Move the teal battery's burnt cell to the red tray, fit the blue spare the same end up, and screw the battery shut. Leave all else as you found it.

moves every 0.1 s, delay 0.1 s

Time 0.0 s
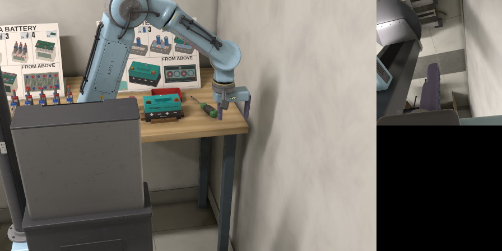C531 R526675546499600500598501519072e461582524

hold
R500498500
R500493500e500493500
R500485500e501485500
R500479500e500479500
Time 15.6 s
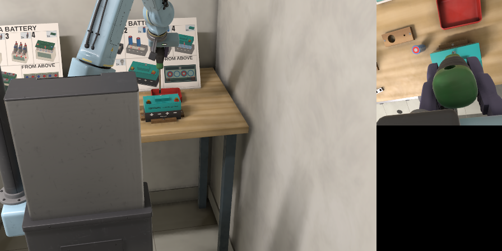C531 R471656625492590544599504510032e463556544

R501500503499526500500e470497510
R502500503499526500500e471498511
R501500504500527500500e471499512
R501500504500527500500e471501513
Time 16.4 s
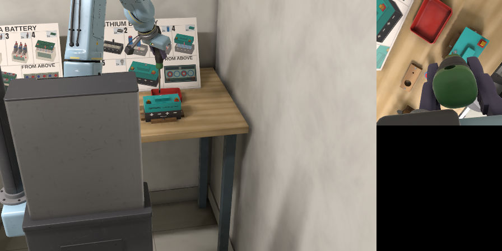C531 R473655628524590537579505439032e438555554

R505501502499534500500e471511520
R505501502500542500500e468515525
R507501501500547500500
R508501498500552500500
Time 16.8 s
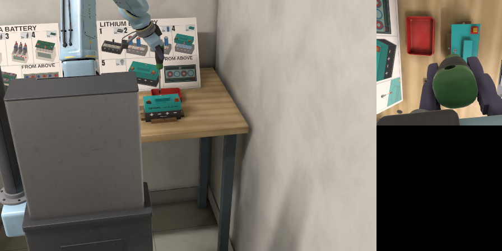C531 R475656629540590517530504405032e426559562

R508501497499557500500
R507501495499558500500
R507502494500558501500
R505502492501558501500
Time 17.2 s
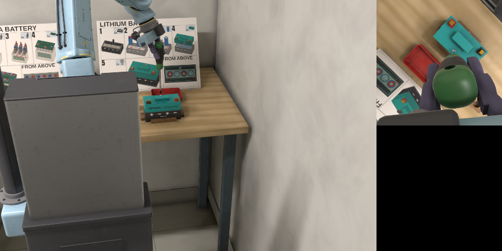C531 R478655627542590484458504409032e417571576

R503502491500558501500
R502502491500558501500
R501502492500549501500
R501501496500526501500
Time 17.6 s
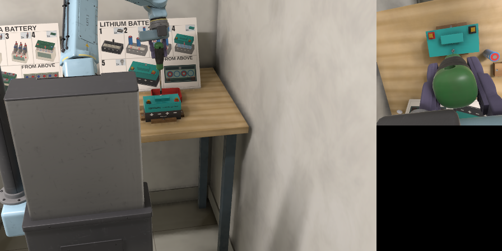C531 R479656624511590458401504483032e420582588

hold
R500500499
hold
hold
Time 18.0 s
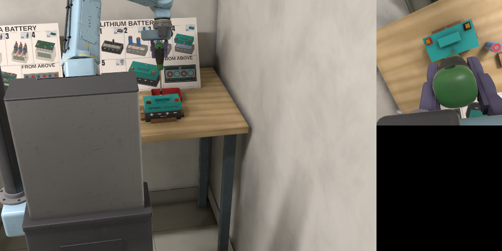C531 R479656623505590457400504497032e423584590

hold
R500502500499500500500
R500506499
R500508501500491500500
R501505505500469500500e492491492
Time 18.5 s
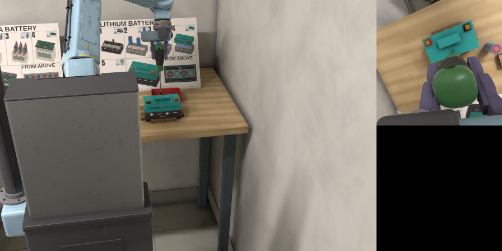C531 R479657623505590456400503495032e423585591

R500505508500450500500
R498505509500443500500
R497505509500442500500
R495504509500441500500
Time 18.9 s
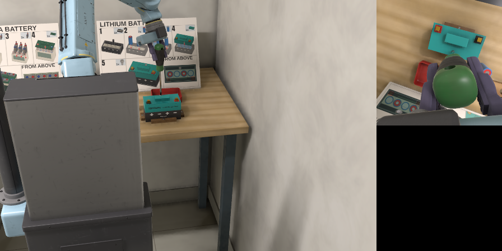C531 R479657625529590467421503439032e418578585

R494504507500440500500
R492504506501441500500
R491504504501443500500
R491504503501447500500
